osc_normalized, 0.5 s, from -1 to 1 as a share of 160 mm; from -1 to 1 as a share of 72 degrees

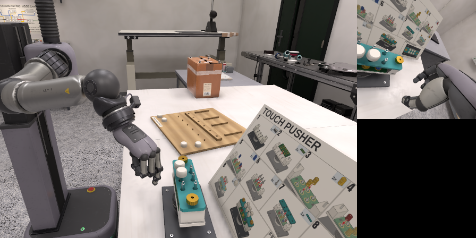R 377 -668 922, 1 0 -100, 67 -74 0, 21, tips 12 16 105, 12 64 106, 6 36 62, -8 34 55. Base. Camera 362 -1067 1220, 19 90 -39, 98 -20 2

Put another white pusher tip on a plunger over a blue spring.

[0.225, 0.705, -0.106, -0.005, 0.000, -0.012, 0.46, 0.000, 0.000, 0.000, 0.000, 0.000, 0.000, 0.000, 0.000, 0.000, 0.000, 0.000, 0.000, 0.000, 0.000, 0.000]
